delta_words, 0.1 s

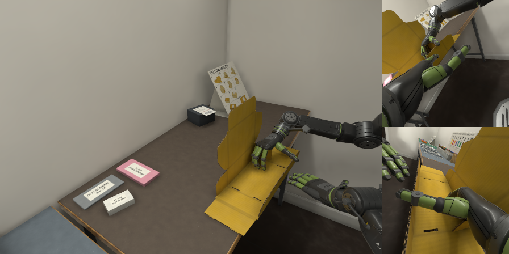R 286 584 746, -14 91 -38, -88 -30 -38, 49, tips 115 10 67, 22 67 126, 4 80 125, -13 81 121, -34 58 110. L 381 577 539, 5 97 25, 24 23 -94, 74, tips 109 -59 60, 27 -143 97, 5 -153 102, -18 -145 97, -38 -123 85. Base. Camera 1396, -2 46 89, 100 4 0

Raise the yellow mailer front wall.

R right 2 down 12 near 1 tipleft 1 open 3t492497514i500500499m500500500r500500500l499498500 L left 4 near 4 tipaway 0 open 1t500499499i500500500m500500500r500500501l500500500 B500500500
